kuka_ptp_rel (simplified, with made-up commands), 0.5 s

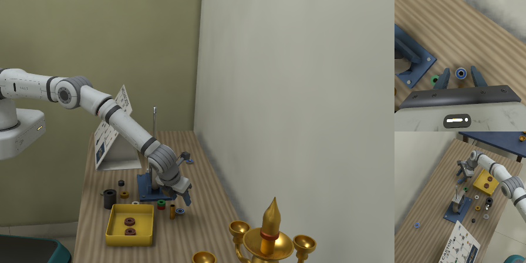R joints 22 79 41 35 60 80, 802 -184 57, 26 43 -87, 86 -51 1, 51. Torso joints 513. Camera 893 -1371 767, -4 93 -36, 100 7 6

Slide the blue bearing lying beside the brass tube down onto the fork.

PTP_REL {A1 0.16, A2 1.39, A3 -1.13, A4 0.47, A5 -0.15, A6 -0.78}
